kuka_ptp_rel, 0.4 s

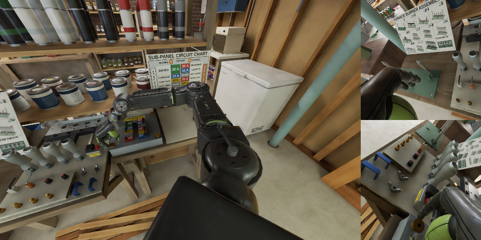R joints 86 61 -90 99 95 -50 -11, 516 -234 912, 0 1 -100, 68 73 1, 13, tips 15 29 125, 15 68 126, 7 45 70, -10 42 62, -22 41 56. L joints 102 30 -69 85 68 -95 50, 574 138 1146, 0 0 -100, -100 0 0, 96, tips 15 12 123, 21 -106 124, 4 -106 125, -13 -107 122, -28 -104 102. Torso joints 381. Base. Head -61 40. Camera 65 -75 1360, 37 -67 -64, -88 -48 0

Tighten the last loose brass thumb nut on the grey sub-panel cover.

R: PTP_REL {A1 -0.02, A2 -0.07, A3 -0.01, A4 -0.08, A5 0.00, A6 0.02, A7 -0.01}
R: GRIP(7.4)
R: SET_thumb({thumb_x -16.4, thumb_y 6.3, thumb_z -0.3})
R: SET_index({index_x 14.9, index_y -6.4, index_z -0.3})
L: PTP_REL {A1 -0.01, A2 -0.02, A3 -0.01, A4 -0.06, A5 -0.01, A6 0.03, A7 -0.04}
